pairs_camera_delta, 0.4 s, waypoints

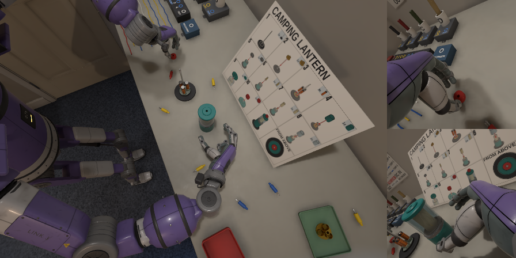R 70 16 638, -33 -70 63, 92 -39 6, 76, tips 15 1 125, 24 92 126, 6 92 126, -10 40 66. L -89 -327 790, 8 31 95, -46 86 -24, 34, tips 15 -23 124, 24 -71 125, 7 -71 125, -10 -41 66. Base. Camera 681, -8 -32 -94

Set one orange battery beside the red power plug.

R: position x=-1 y=-2 z=-5 rotation rx=+0.0 ry=-0.1 rz=+0.0 grip=+1 thumb thumb_x=+0 thumb_y=-1 thumb_z=+0 index index_x=+0 index_y=+0 index_z=+0 middle middle_x=+0 middle_y=+0 middle_z=+0 ring ring_x=+0 ring_y=+0 ring_z=+0 | L: position x=+0 y=+0 z=+0 grip=+1 thumb thumb_x=+0 thumb_y=+2 thumb_z=+1 index index_x=+0 index_y=-2 index_z=+1 middle middle_x=-1 middle_y=+2 middle_z=-1 ring ring_x=+0 ring_y=+0 ring_z=+1
